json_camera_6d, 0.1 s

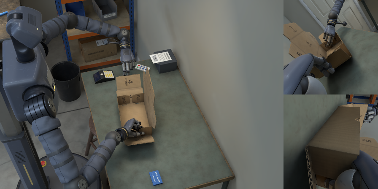R 0 189 1871, 81 27 51, -17 -73 66, 0, tips 14 39 124, 23 52 124, 7 51 125, -10 43 56, -22 42 51. L -91 -120 2097, 7 90 44, -16 -42 89, 52, tips 15 -13 124, 23 -80 125, 6 -80 125, -10 -40 66, -21 -39 59. Base. Camera 1543, 0 -68 -74
{"right": {"position": [0.000, 0.189, 1.871], "rotation": [-0.555, 0.626, 0.548, -0.174, -0.732, 0.659], "gripper": 0.000, "thumb": [0.014, 0.039, 0.124], "index": [0.023, 0.052, 0.124], "middle": [0.007, 0.051, 0.125], "ring": [-0.010, 0.043, 0.056], "little": [-0.022, 0.042, 0.051]}, "left": {"position": [-0.091, -0.120, 2.097], "rotation": [-0.985, 0.128, -0.112, -0.156, -0.424, 0.892], "gripper": 0.052, "thumb": [0.015, -0.013, 0.124], "index": [0.023, -0.080, 0.125], "middle": [0.006, -0.080, 0.125], "ring": [-0.010, -0.040, 0.066], "little": [-0.021, -0.039, 0.059]}, "base": [0.000, 0.000, 0.000]}

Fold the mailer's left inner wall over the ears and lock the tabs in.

{"right": {"position": [0.002, 0.199, 1.877], "rotation": [-0.548, 0.630, 0.551, -0.168, -0.728, 0.665], "gripper": 0.000, "thumb": [0.019, 0.069, 0.110], "index": [0.021, 0.041, 0.119], "middle": [0.005, 0.037, 0.117], "ring": [-0.010, 0.044, 0.055], "little": [-0.022, 0.042, 0.051]}, "left": {"position": [-0.081, -0.084, 2.101], "rotation": [-0.985, 0.125, -0.116, -0.156, -0.390, 0.907], "gripper": 0.052, "thumb": [0.015, -0.013, 0.124], "index": [0.023, -0.080, 0.125], "middle": [0.006, -0.080, 0.125], "ring": [-0.010, -0.040, 0.066], "little": [-0.021, -0.039, 0.059]}, "base": [0.000, 0.000, 0.000]}
